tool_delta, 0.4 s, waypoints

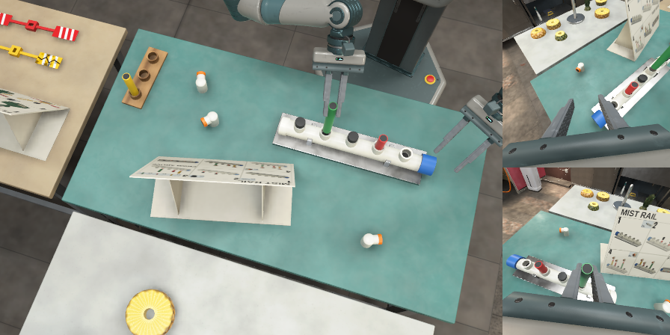R 170 1246 586, -7 75 -66, -100 0 10, 22. L 471 1265 456, -47 79 -40, -65 0 76, 59. Base. Camera 1476, -4 94 33, 100 4 0

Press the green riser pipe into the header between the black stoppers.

R499502499500500500478 L500500500500500500500 B500500500
